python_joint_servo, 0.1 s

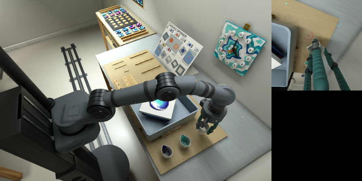R joints 18 7 65 49 -22 76 -107, 667 -260 931, 0 0 -100, 87 -49 1, 51. Torso joints 828. Base. Camera 233 -469 1737, 20 60 -77, 90 -42 -9
arm.servo_j([0.311, 0.123, 1.143, 0.862, -0.377, 1.334, -1.870])
arm.gripper.move(0.051)
torso.move(0.828)
base.move(0.000, 0.000, 0.000)

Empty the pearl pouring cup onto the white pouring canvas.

arm.servo_j([0.226, 0.181, 0.973, 1.068, -0.407, 1.256, -1.804])
arm.gripper.move(0.049)
